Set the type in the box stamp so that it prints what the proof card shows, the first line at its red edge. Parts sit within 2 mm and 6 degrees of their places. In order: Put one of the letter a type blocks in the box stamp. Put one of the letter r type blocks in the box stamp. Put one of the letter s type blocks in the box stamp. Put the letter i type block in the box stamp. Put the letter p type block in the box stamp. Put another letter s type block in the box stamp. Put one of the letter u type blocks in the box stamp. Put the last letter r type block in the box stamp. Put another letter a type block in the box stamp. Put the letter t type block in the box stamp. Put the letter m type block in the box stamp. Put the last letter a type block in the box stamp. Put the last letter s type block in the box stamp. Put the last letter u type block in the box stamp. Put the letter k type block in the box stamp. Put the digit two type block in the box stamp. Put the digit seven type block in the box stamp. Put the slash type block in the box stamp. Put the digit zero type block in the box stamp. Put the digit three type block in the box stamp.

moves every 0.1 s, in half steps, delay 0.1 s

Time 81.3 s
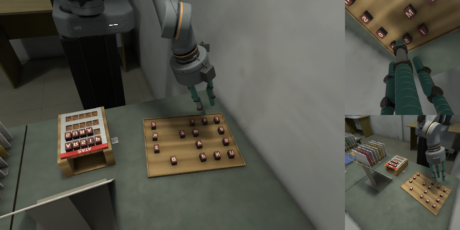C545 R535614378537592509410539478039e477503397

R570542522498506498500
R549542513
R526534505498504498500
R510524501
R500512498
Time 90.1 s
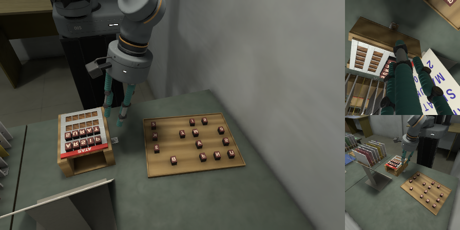C545 R472605354474596489596524487039e459496394

R564506521491576475500
R564508521493576475500
R566510519495576475500
R566510519499576476500
R567512517503578476500
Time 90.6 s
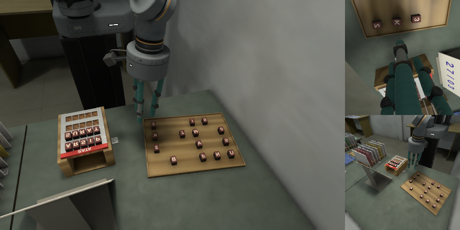C545 R488607359489599494571503430039e463496396

R569512517504578478500
R569512515506578479500
R567514515508576479500
R567516513512576481500
R567518511514578481500
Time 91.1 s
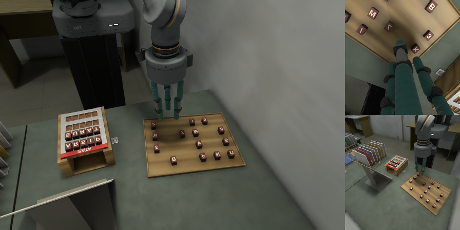C545 R508611365508600500499500400039e468499395

R565520511516576482500
R561522509518576482500
R560526506522576484500
R554532506524574484500
R548536503526572485500
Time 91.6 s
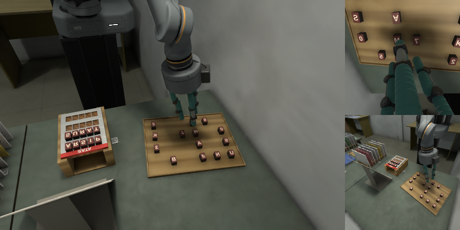C545 R525617368524597506435521427039e475505393

R532536499524564486500
R520532498521552490500
R508524497517538492500
R502516498513528493500
R500508498506514497500
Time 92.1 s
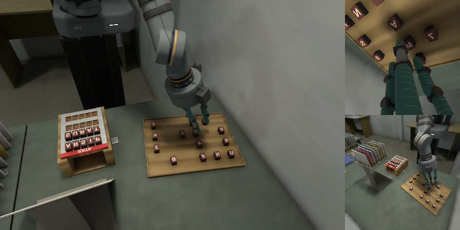C545 R532625368536593510412537469039e477512388

hold
hold
hold
R500512498
R500526496502500500500
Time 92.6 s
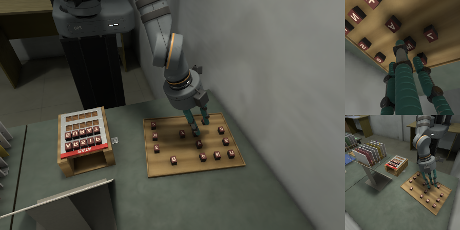C545 R532626368538592510411539475039e477513387

R500526496
R500518496
hold
hold
hold
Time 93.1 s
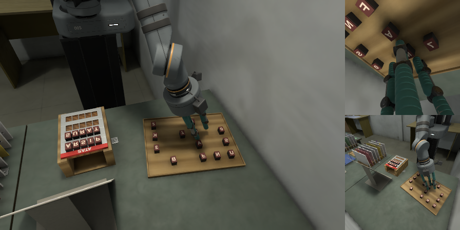C545 R532631367537592511411539476039e478518385

R500500500500500500486
hold
hold
hold
hold
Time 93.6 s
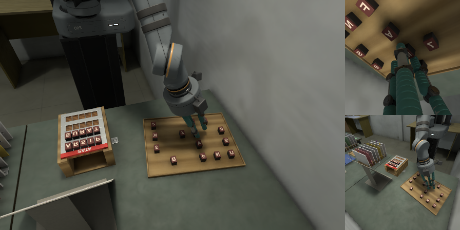C545 R532631367537592511411539476027e478517385

hold
R500488500500500500494
R500472500
R490454499
R476444497500498500500
R451440493502498500505
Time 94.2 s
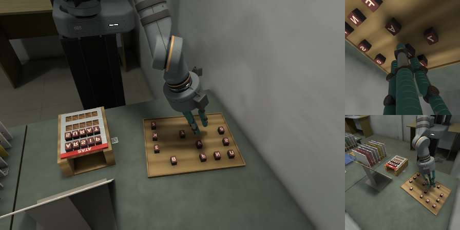C545 R531626367538592511411539476026e476513387

R427442490502498500500
R409450486502498500500
R403458488502496500500
R399468487
R399474487502496502500
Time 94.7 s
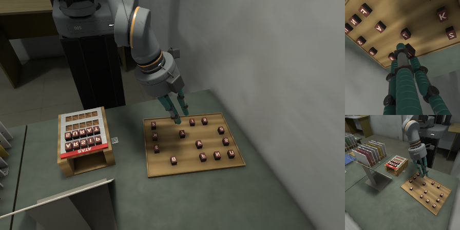C545 R512611364538592511412540474026e460500388

R395480485
R395484485
R395486485500498500500
R395488485500496500500
R395492485
